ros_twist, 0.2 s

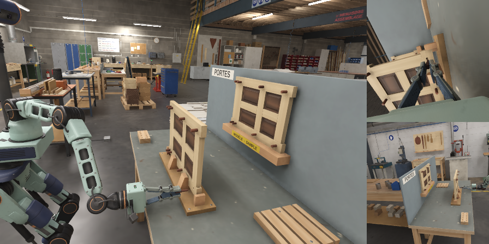R 661 -482 62, 100 0 0, 0 0 -100, 11. Base. Camera 463 -1147 564, 30 91 -30, 95 -30 4

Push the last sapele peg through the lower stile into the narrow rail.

twist: {linear: {x: 0.068, y: -0.002, z: 0.010}, angular: {x: 0.00, y: 0.00, z: 0.00}}
gripper: {position: 0.000}
cmd_vel: {linear: {x: 0.000, y: 0.000}, angular: {z: 0.00}}
